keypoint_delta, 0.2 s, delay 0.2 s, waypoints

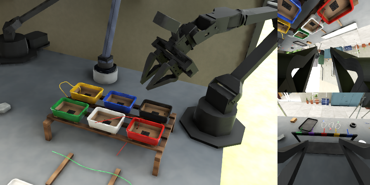R -663 345 921, -24 53 -81, -97 -6 25, 66. L 44 313 538, -68 65 -35, 46 -1 -89, 28. Camera 542, 4 54 84, 100 -8 0

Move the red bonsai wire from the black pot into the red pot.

done
